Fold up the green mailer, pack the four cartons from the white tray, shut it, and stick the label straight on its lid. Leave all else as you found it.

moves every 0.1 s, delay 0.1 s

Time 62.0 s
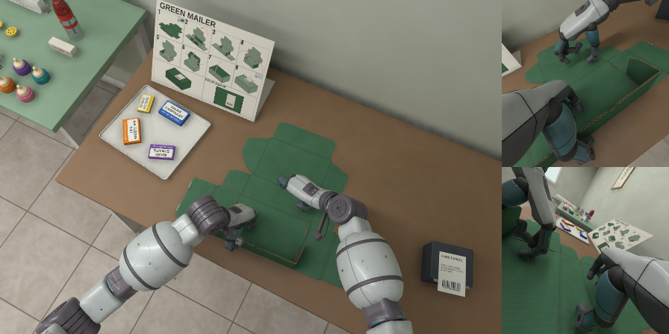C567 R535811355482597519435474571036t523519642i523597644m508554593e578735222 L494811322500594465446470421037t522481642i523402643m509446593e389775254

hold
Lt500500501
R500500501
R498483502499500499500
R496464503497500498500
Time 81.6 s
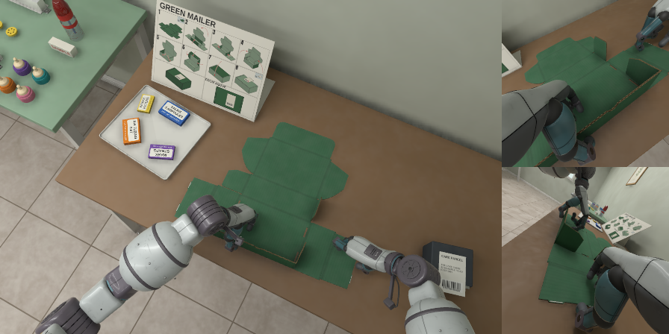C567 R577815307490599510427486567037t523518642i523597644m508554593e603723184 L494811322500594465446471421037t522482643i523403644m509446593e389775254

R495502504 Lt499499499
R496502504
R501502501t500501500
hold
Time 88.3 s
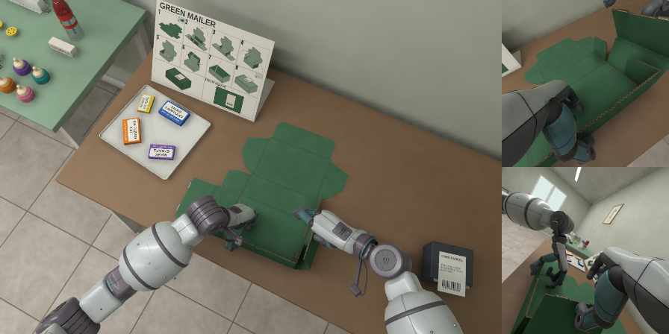C567 R546776318464588533435452559038t523518642i523597644m508554593e606720179 L494811322500594465446470421037t522481642i522402644m509446593e388775254

R547516482498500499500e503499481
R546520480497500498500e504497483
R546519476497499498500t500501500e504495482 L500515497
R546518471497499497500e505493481 Li499489503
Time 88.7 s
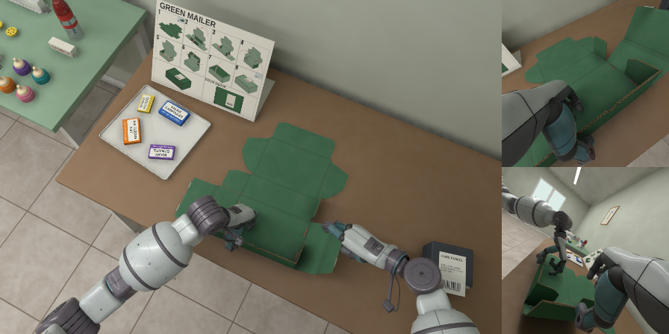C567 R562780311465588532435452559038t523518642i523597644m508554593e607719173 L494811322500594465446470421037t522481642i523402643m509446593e388775254

R545517470497498497500e505492481 Lt500500501
R545517469497498497500e505491482
R542517471497498498500
R529510482497499498500 Lt501499500
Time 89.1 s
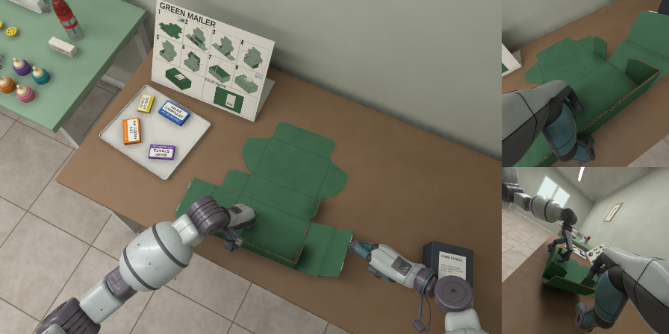C567 R583787296468590528431457559037t523519642i523597644m508554593e609716163 L494811322500594465446470421038t522482642i523402643m509446593e389775254

hold
R501503501
hold
R500502501500500500500
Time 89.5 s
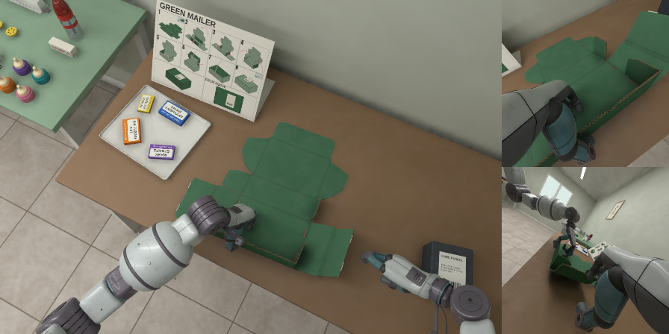C567 R588789293469591526430459559037t523519642i523597644m508554593e609715163 L494811322500594465446470421037t523482642i523402643m509446593e389775254

hold
Lt499499500i499489504
R501502502t500499501i500502501
Rt501494505i499509507
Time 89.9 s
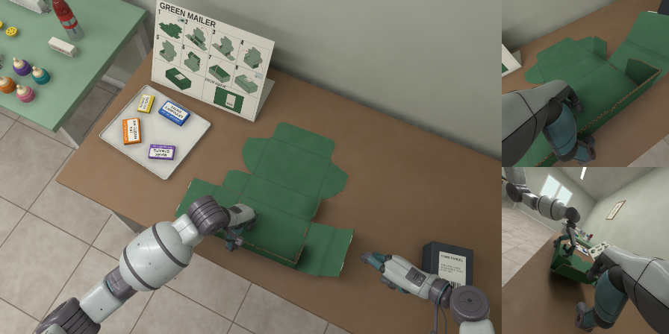C567 R588788293469591527430459559037t523519642i523597644m508554593e609715162 L494811322500594465446470421037t523481642i523402643m509446593e389775254

Rt501483510i498520510
Rt499475510i499522508
Rt497476505i500517503 Lt499499499
Rt499486500i501508500
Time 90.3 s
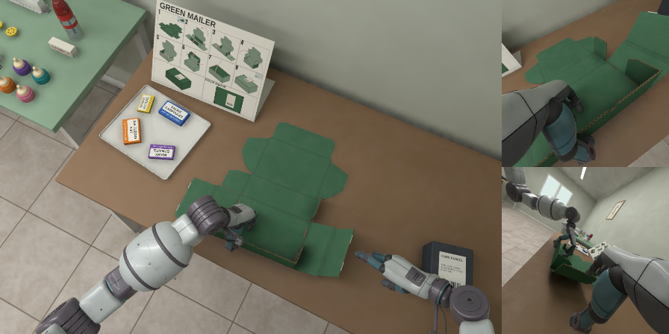C567 R588789293469591526430459559076t522493653i521623654m508554593e609716163 L494811322501594465446471421037t522481642i523403644m509446593e389775254

Rt499493498i500506498
Rt500497499i500504499
hold
hold
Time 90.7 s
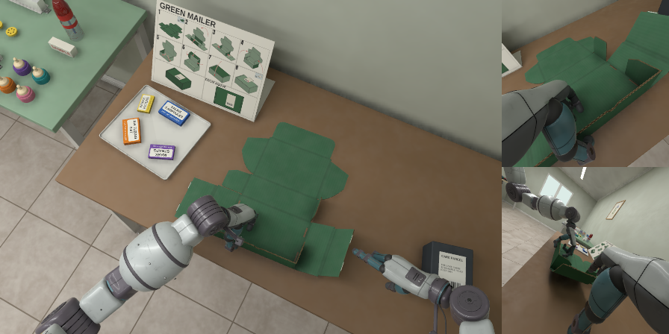C567 R588789293469591526430459559086t521486652i521630653m508554593e609716163 L494811322500594465446471421036t522481641i523403644m509446593e389775254

Lt500500501
R499499502499501499500t500507502i500498501
R490485503494506495500t500511502i500495502
R479469504489511491500t500513501i500492502 Li499488503
R471463505488515490500t500512500i500491501
